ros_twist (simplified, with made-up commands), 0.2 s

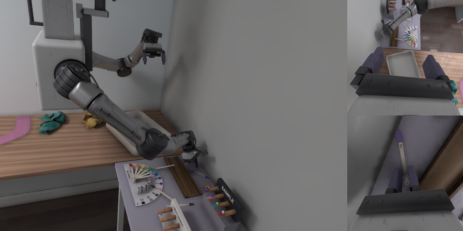R 620 -269 827, 27 -36 -89, -79 -61 0, 18. L 453 83 1306, -4 -80 -60, -100 8 -4, 94. Base. Camera 49 -1103 1614, 39 81 -45, 92 -36 14

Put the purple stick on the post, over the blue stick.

right_twist: {linear: {x: 0.007, y: -0.009, z: -0.030}, angular: {x: 0.00, y: 0.00, z: 0.00}}
right_gripper: {position: 0.018}
left_twist: {linear: {x: 0.000, y: 0.000, z: 0.000}, angular: {x: 0.00, y: 0.00, z: 0.00}}
left_gripper: {position: 0.094}
cmd_vel: {linear: {x: 0.000, y: 0.000}, angular: {z: 0.00}}
